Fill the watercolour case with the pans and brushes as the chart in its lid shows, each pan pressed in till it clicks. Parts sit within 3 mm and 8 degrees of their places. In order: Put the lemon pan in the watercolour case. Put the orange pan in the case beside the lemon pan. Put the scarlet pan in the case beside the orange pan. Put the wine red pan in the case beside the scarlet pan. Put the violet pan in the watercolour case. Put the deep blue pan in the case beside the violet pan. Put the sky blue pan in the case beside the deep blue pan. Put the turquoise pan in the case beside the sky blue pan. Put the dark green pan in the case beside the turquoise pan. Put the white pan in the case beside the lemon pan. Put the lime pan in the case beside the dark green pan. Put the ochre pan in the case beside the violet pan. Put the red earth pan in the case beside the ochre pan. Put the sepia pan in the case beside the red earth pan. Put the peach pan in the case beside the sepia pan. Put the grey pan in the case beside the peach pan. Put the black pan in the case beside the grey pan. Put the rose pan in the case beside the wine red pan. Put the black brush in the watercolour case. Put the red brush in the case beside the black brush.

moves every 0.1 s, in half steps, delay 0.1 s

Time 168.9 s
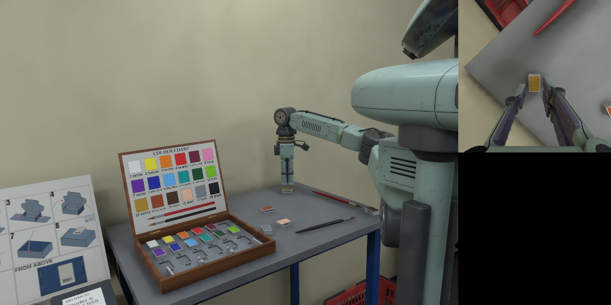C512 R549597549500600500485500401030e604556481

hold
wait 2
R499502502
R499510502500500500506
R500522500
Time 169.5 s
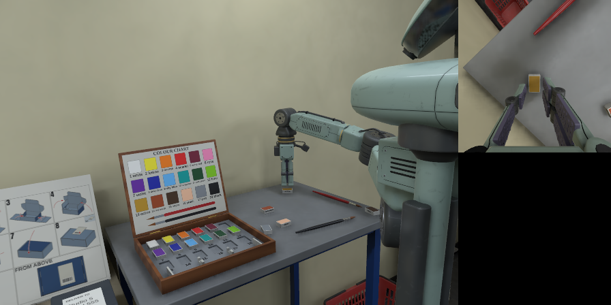C512 R549597549500600500485500401030e604557481

R501530498
R500530500e511510496
R500522500
hold
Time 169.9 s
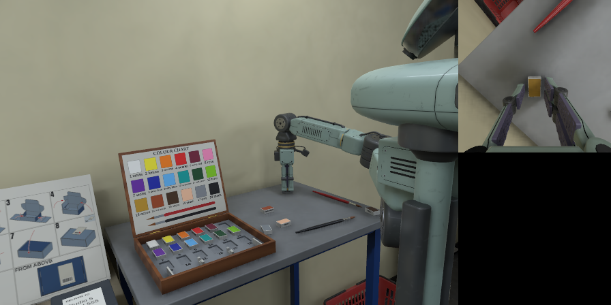C512 R549603549500600500485500401036e606559481

hold
hold
R500500500500500500478
hold
hold
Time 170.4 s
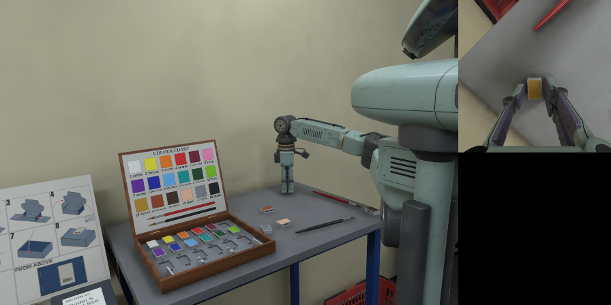C512 R549604549500600500485500401033e606559481

hold
hold
hold
hold
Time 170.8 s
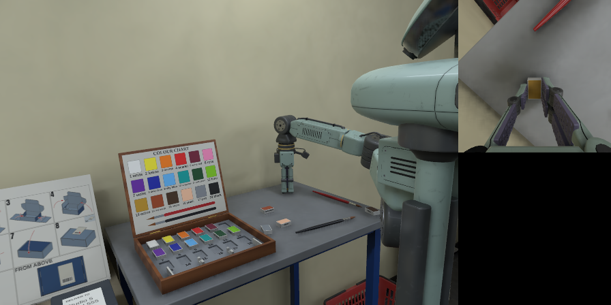C512 R549604549500600500485500401024e606559481

hold
R500494500
R500484500
R495466493
